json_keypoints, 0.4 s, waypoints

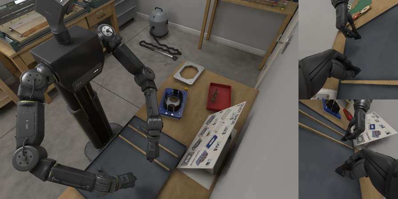R 552 -235 945, 0 0 -100, 46 89 -1, 5, tips 12 30 105, 21 46 106, 5 48 105, -9 35 48, -18 34 44. L 565 -73 945, 0 -1 -100, -49 87 -1, 5, tips 13 -29 105, 20 -47 105, 6 -46 106, -8 -36 47, -18 -35 42. Base. Camera 813 -343 1873, -41 48 -78, 80 59 -5
{"right": {"points": [552.6, -234.2, 1065.2, 546.3, -245.7, 945.3, 557.9, -223.6, 945.2], "thumb": [12.5, 29.6, 104.5], "index": [20.8, 46.2, 105.9], "middle": [5.2, 48.1, 105.3], "ring": [-8.7, 34.6, 48.0], "little": [-17.9, 34.0, 43.6]}, "left": {"points": [564.7, -71.9, 1064.6, 558.8, -61.9, 944.5, 571.0, -83.6, 944.7], "thumb": [13.2, -29.2, 104.8], "index": [20.4, -47.1, 105.1], "middle": [6.3, -46.3, 106.2], "ring": [-8.2, -35.9, 46.8], "little": [-18.4, -35.2, 42.3]}, "base": [0.0, 0.0, 0.000]}

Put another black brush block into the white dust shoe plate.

{"right": {"points": [553.0, -234.0, 1065.9, 547.8, -243.3, 946.0, 557.0, -225.6, 945.8], "thumb": [13.4, 39.6, 101.3], "index": [19.1, 41.0, 103.8], "middle": [5.4, 44.1, 103.3], "ring": [-8.8, 34.7, 47.6], "little": [-17.6, 34.0, 43.6]}, "left": {"points": [538.9, -7.4, 1107.1, 535.0, 1.1, 987.0, 545.5, -15.9, 987.1], "thumb": [13.8, -39.2, 101.6], "index": [19.3, -42.3, 103.4], "middle": [5.3, -39.4, 102.5], "ring": [-8.3, -36.1, 46.6], "little": [-18.1, -35.2, 42.3]}}
